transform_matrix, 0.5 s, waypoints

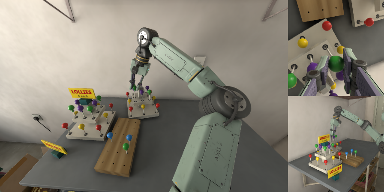R 663 273 222, -3 29 -96, -9 95 29, 22. Base. Camera 238 35 472, 77 33 -54, 39 -92 0
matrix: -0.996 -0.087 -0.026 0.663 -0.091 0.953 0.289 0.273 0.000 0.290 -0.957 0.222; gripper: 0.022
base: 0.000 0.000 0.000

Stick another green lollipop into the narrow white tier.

matrix: -0.995 -0.096 -0.030 0.664 -0.100 0.953 0.287 0.272 0.001 0.289 -0.957 0.192; gripper: 0.018
base: -0.001 0.000 0.000
